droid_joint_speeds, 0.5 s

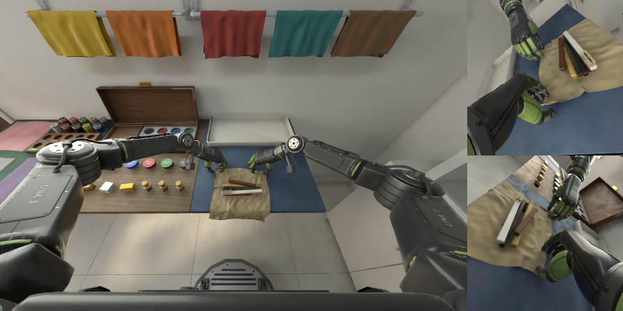R joints 62 38 -81 76 105 -48 -57, 518 -117 817, 2 7 -100, 20 98 8, 36, tips 15 21 124, 21 72 126, 4 72 125, -13 72 122, -27 75 109. L joints 77 30 -105 73 118 -37 -54, 527 80 815, 1 -1 -100, -20 98 -2, 27, tips 15 -26 124, 21 -68 125, 4 -68 125, -12 -68 121, -28 -70 110. Torso joints 440. Base. Head 0 49. Camera 100 0 1406, 66 0 -75, 0 -100 0

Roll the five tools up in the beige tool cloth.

[0.00, 0.00, 0.00, -0.01, 0.00, 0.00, 0.00, 0.74, 0.000, 0.009, 0.000, 0.000, -0.012, 0.000, 0.000, -0.012, 0.000, 0.000, -0.010, 0.000, 0.000, -0.013, 0.000, 0.00, 0.00, 0.00, -0.01, 0.00, 0.00, 0.00, 0.80, -0.001, -0.007, 0.000, 0.000, 0.008, 0.000, 0.000, 0.008, 0.000, 0.000, 0.008, 0.000, 0.000, 0.010, 0.000, 0.000, 0.000, 0.000, 0.000, 0.00, 0.00]
